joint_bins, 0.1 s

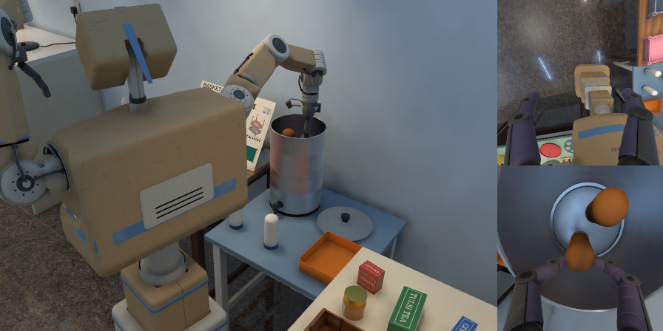R joints -58 124 -72 61 57 35 -161, 165 -749 326, 0 -1 -100, 59 -81 1, 37, tips 0 -27 145, 0 26 146. L joints 162 -5 -146 76 -57 82 -113, 379 156 659, 0 0 -100, 0 -100 0, 126, tips 0 75 146, 0 -74 147. Torso joints 495. Base. Camera -886 450 1145, 65 -56 -51, -65 -76 0

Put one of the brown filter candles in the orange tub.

129 129 126 129 129 128 127 45 128 128 128 128 128 128 128 128 128 128 128 128 128 255 128 128 128 128 128 128 128 128 128 128
